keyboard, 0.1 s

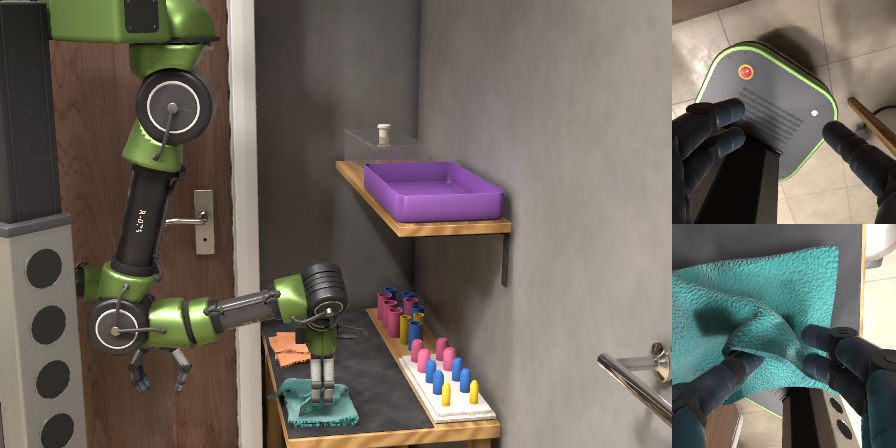R -26 690 1475, -1 100 1, 10 1 -100, 26, tips 0 -22 146, 12 21 147, -12 21 147. L -367 777 1700, 0 100 0, 98 0 -18, 56, tips 0 37 145, 12 -36 147, -12 -36 146. Base. Camera 1480, 0 24 97, 100 0 0

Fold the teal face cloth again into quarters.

R> s1 z7 thumb 0 -1 0 index 0 1 0
